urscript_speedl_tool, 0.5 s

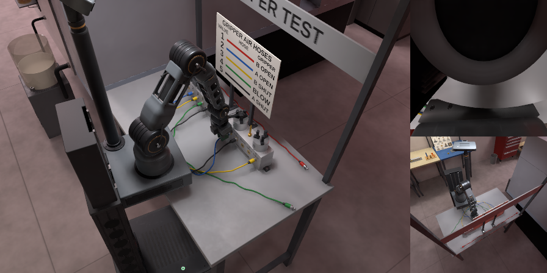R 76 1171 1048, 14 99 9, 53 0 -85, 16. Base. Camera 1227, 0 75 67, 100 0 0

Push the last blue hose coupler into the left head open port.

speedl(in_tool([0.024, 0.000, 0.002, 0.00, 0.00, 0.00]), a=5)
rq_move(254)
set_base([-0.001, 0.000, -0.001])
